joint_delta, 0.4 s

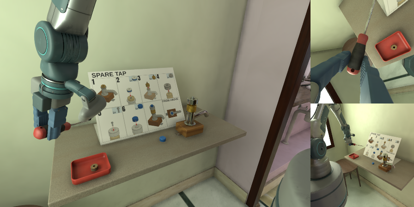R joints -35 43 100 10 15 -102, 560 385 145, 27 25 -93, -74 -57 -36, 32. Torso joints 262. Base. Camera 98 324 381, 82 -46 -36, -48 -88 2

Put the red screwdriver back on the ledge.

R517648274373688306489 B500500500
